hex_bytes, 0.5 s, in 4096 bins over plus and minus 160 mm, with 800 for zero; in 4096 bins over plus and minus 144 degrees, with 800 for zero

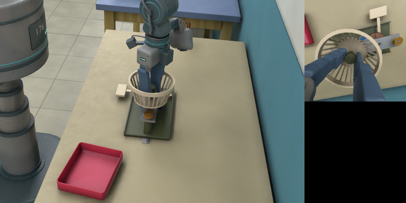R 39 653 930, 0 100 1, 58 -1 81, 26. Camera 771, 3 60 80, 100 -5 0

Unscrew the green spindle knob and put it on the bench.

8977A77FE802803475FFF
